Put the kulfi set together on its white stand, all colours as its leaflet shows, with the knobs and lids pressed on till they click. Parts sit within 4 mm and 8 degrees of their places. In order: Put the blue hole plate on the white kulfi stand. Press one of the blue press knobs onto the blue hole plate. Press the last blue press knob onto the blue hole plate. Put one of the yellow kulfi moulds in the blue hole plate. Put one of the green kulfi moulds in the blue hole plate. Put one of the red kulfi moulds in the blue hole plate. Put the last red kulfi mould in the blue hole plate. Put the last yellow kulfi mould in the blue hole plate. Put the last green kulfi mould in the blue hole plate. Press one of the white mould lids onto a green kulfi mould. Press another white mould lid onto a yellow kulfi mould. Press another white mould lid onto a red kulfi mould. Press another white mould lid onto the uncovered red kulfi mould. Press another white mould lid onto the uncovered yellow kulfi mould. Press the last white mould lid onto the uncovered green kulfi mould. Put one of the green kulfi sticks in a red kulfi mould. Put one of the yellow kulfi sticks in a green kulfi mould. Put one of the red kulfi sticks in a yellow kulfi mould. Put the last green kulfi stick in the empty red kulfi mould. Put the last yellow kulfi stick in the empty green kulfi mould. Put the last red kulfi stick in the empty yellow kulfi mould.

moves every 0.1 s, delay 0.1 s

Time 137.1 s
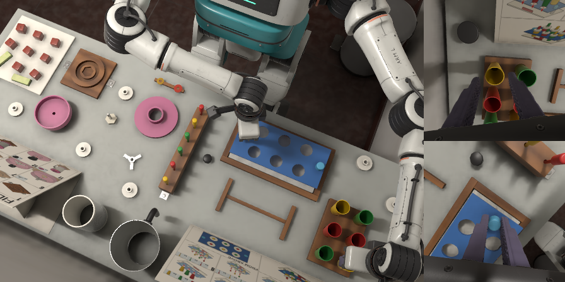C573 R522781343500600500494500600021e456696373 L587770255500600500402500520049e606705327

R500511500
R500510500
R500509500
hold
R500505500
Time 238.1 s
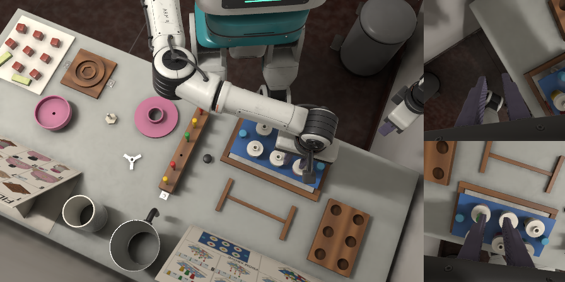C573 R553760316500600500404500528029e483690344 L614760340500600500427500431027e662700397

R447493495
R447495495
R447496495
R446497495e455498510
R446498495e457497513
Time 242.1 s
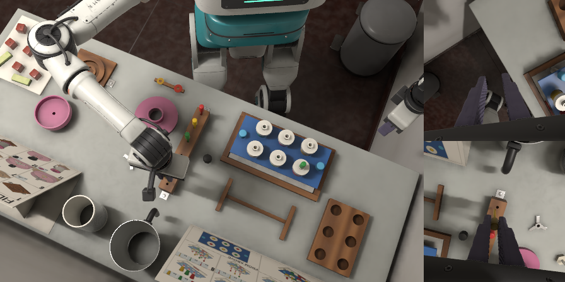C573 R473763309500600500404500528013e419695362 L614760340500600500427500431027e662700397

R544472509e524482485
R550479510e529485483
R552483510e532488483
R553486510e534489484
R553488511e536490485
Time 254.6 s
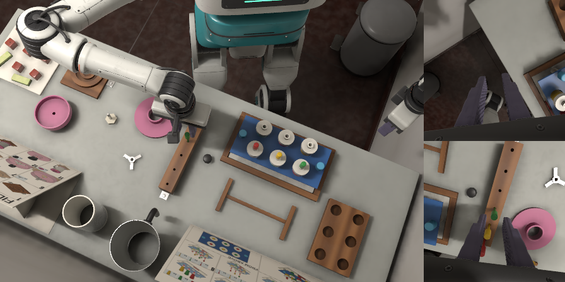C573 R484766339500600500404500528029e414691368 L614760340500600500427500431027e662700397

R500510500
R500521500
R500524500
R500521500
R500516500
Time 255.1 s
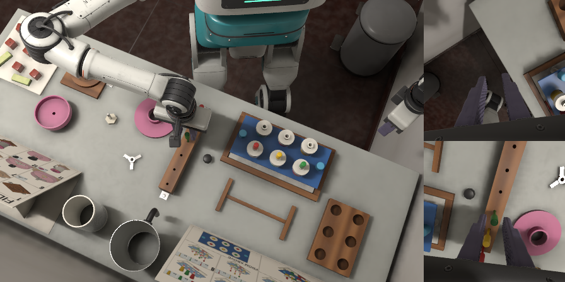C573 R484774339500600500404500528029e415694367 L614760339500600500427500431027e662700397

R500510500
hold
R500501500
R500500500500500500471
hold
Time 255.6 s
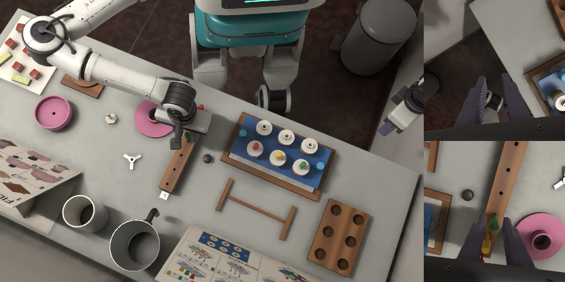C573 R484778339500600500404500528029e415696366 L614760339500600500427500431027e662700397

hold
hold
hold
hold
hold
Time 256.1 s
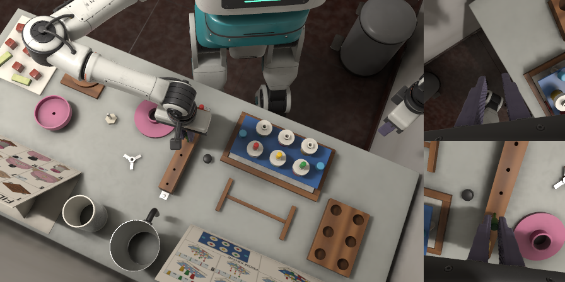C573 R484778339500600500404500528013e415696366 L614760339500600500427500431027e662700397

hold
R500484500
R501467500e499484504
R504456500e502477503
R509451500
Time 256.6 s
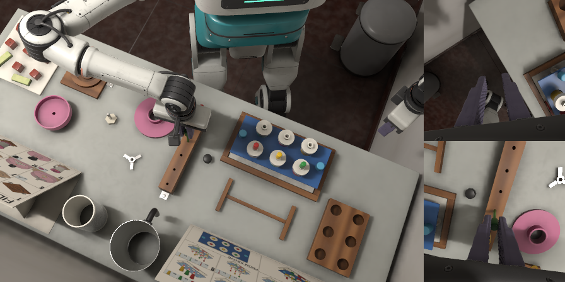C573 R484771339500600500404500528013e415693367 L614760339500600500427500431027e662700397

R519452499
R531458500
R541467499
R548476499
R551485499e545483478
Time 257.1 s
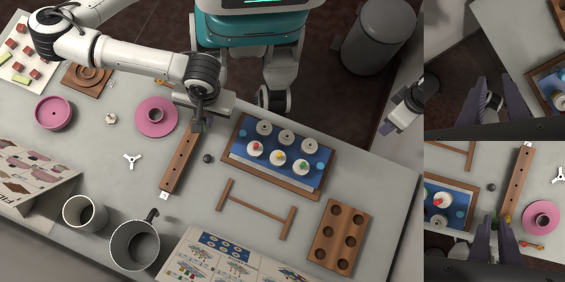C573 R499746339499600500404499528013e425681361 L614760340500600500427500431027e662700397

R553490499e547485481
R554494499e548490483
R555497499e550494485
R555499499e550496489
R554501499e551499492
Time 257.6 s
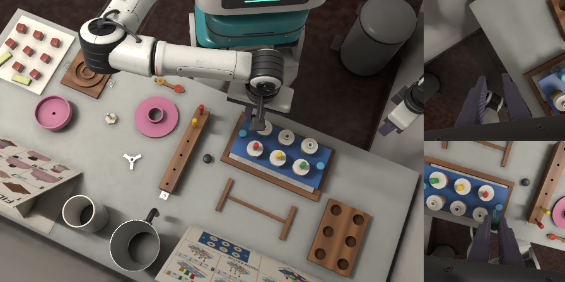C573 R529742339499600500404499528013e452674351 L614760339500600500427500431027e662700397

R553506499e550502495
R549511498
R531518499
R512521499
R501514499
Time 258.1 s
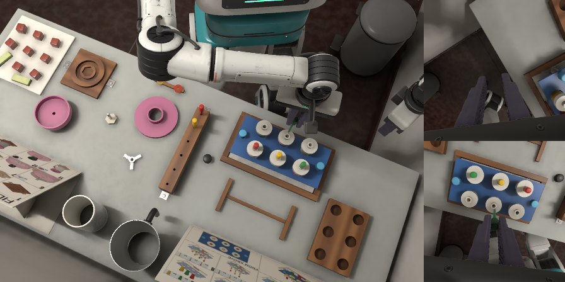C573 R552748338499600500404499528013e477676348 L614760340500600500427500431027e662700397

R499505500
hold
R500500499
R500501499
R499506500
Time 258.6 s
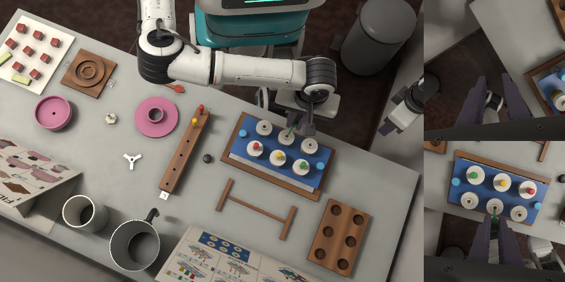C573 R552750338500600500404500528013e477678347 L614760339500600500427500431027e662700397

R499511501
R499513500
R500514500
R500517500
R500522499
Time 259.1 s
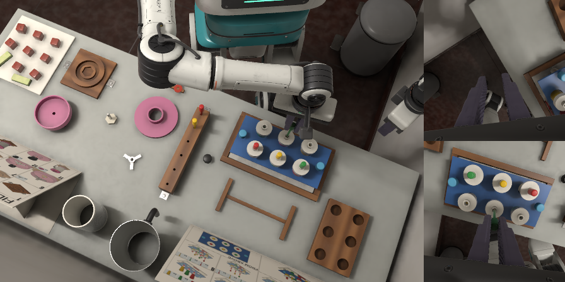C573 R552756338500600500404500528013e477680346 L614760339500600500427500431027e662700397

R500528499
R500532499
R500527500
R500518500
R500509500
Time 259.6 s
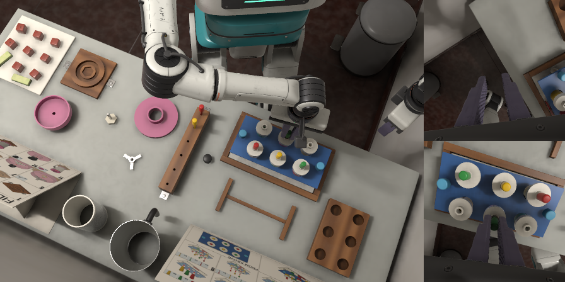C573 R552771338500600500404500528013e478688344 L614760339500600500427500431027e662700397

R500504500500500500513
hold
hold
hold
hold
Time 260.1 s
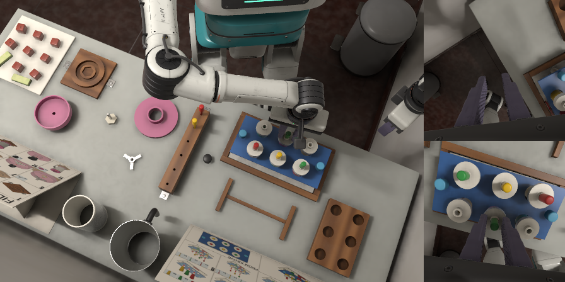C573 R552773338500600500404500528026e479689344 L614760339500600500427500431027e662700397

hold
R500485500
R497470500e495481504
R486463502500500500503
R473465505
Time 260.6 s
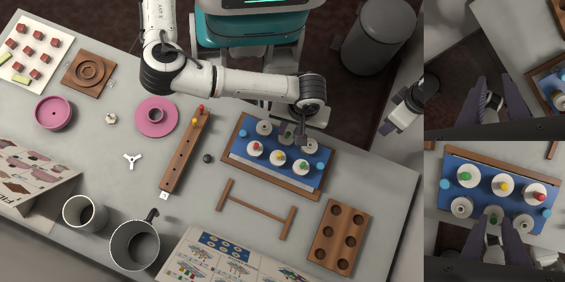C573 R550764338500600500404500528026e478685345 L614760339500600500427500431027e662700397

R461474507
R452486509
R449495509
R448499509
R448502509e450500515
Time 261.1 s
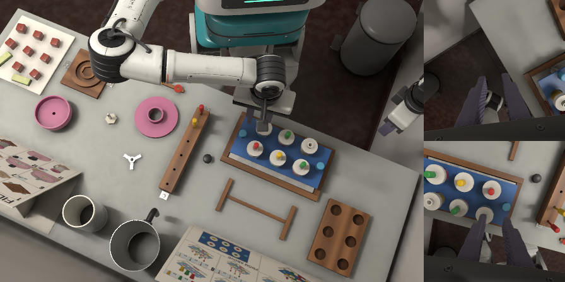C573 R527754342501600499404501528029e455678348 L614760339500600500427500431027e662700397

R448504510e451501519
R448506510
R448508509
R450512508
R455517508
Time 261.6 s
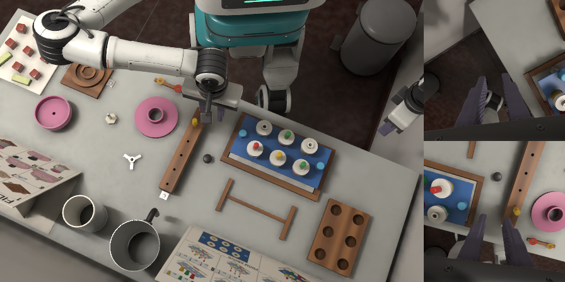C573 R499757347501600500404501528029e427681359 L614760339500600500427500431027e662700397

R471521506
R489522503e493508504
R498514500
hold
R500500500
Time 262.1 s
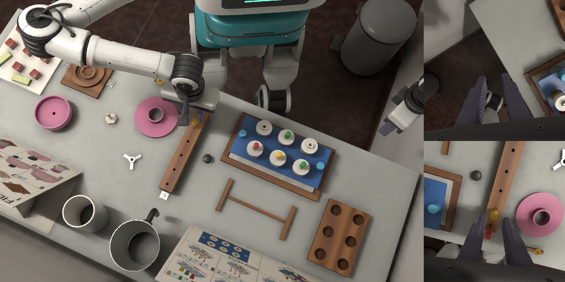C573 R489766349500600500404500528029e416688367 L614760339500600500427500431027e662700397

hold
R501502500
R501511500
R500520501
R500523501
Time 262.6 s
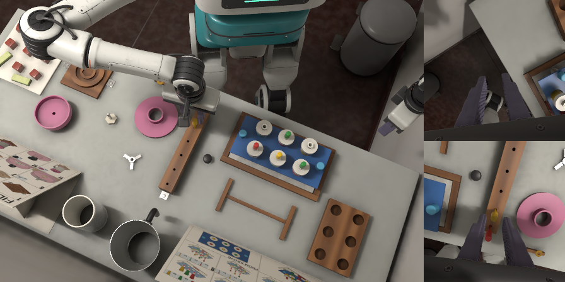C573 R489768349500600500404500528029e417688366 L614760340500600500427500431027e662700397

R500522500
R500516499
R500509500
R500504500
hold
